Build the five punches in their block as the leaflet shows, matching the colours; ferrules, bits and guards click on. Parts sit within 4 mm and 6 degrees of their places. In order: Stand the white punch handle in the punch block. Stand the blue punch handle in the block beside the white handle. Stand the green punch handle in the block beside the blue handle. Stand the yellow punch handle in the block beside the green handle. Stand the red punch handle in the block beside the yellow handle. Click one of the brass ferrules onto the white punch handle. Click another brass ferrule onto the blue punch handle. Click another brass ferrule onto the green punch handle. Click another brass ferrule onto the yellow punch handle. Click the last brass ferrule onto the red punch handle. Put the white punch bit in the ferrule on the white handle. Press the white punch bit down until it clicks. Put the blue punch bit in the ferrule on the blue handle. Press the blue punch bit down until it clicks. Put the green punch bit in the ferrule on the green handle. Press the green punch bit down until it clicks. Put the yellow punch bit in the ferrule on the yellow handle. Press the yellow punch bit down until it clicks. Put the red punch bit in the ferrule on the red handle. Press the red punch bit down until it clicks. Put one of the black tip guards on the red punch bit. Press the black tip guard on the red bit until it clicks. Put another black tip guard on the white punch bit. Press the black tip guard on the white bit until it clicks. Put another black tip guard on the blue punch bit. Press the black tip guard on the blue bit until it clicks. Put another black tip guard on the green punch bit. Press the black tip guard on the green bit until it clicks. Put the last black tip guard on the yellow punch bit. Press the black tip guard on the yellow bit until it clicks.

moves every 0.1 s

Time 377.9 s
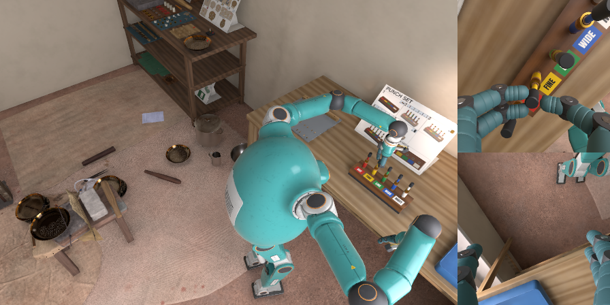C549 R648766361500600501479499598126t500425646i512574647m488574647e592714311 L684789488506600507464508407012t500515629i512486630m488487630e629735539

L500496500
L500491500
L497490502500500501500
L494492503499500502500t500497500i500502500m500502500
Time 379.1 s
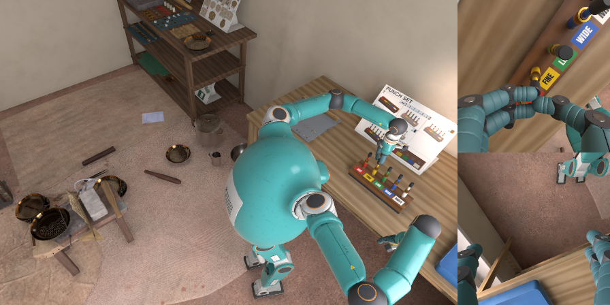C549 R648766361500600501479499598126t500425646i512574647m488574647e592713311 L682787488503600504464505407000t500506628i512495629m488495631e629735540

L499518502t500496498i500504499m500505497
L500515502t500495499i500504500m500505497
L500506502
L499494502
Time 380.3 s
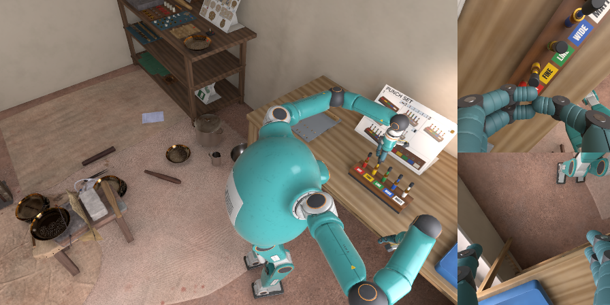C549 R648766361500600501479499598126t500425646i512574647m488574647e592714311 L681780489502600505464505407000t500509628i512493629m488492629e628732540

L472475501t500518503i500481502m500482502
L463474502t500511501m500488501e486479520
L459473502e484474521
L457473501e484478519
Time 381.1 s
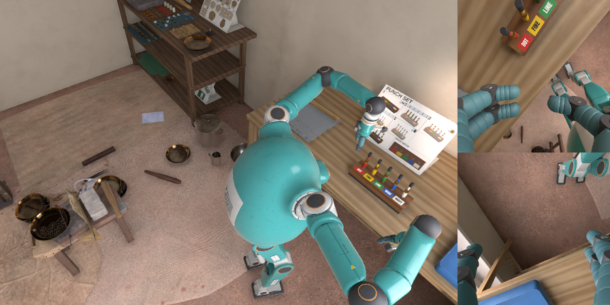C549 R648766361500600501479499598126t500425646i512574647m488574647e592713311 L649759491503600505464506407030t500524629i512477631m488477631e616713554

L488492501
L495495500
hold
hold
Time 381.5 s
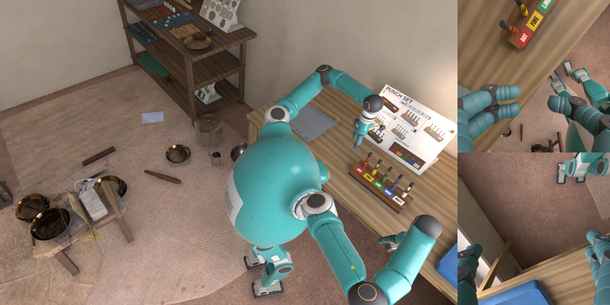C549 R648766361500600501479499598126t500425646i512574647m488574647e592714311 L647758491502600505464505407030t500524629i512477631m488477631e614712555

L500501500
hold
hold
hold
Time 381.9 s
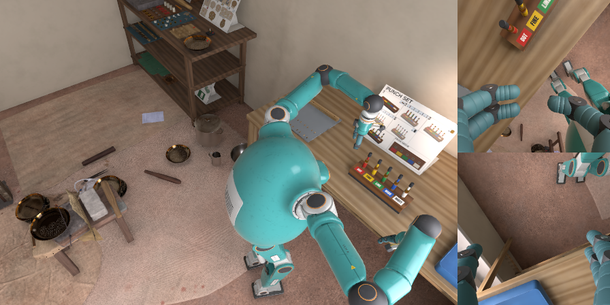C549 R648766361500600501479499598126t500425646i512574647m488574647e592714311 L647758491502600505464505407030t500524629i512477631m488477631e614712555

hold
hold
hold
hold
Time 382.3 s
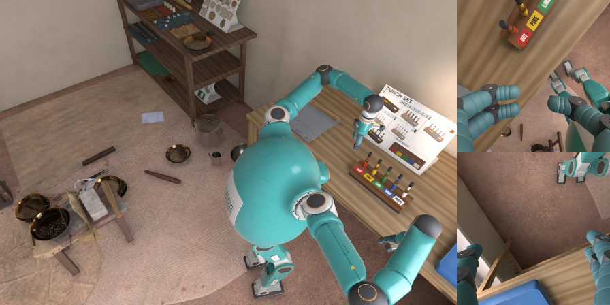C549 R648766361500600501479499598126t500425646i512574647m488574647e592714311 L647758491502600505464505407030t500524629i512477631m488477631e614712555

done
